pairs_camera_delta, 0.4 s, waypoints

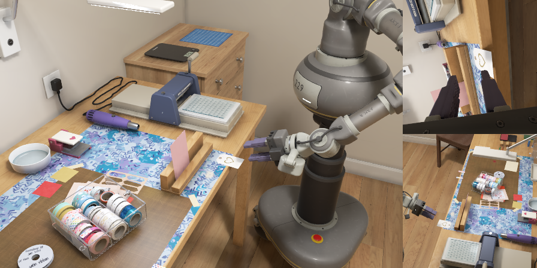R 151 51 1213, -82 12 56, 36 86 35, 36. Camera 757, 0 -84 -54

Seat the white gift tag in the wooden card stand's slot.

position x=-2 y=+42 z=+30 rotation rx=+8.5 ry=-9.8 rz=+15.6
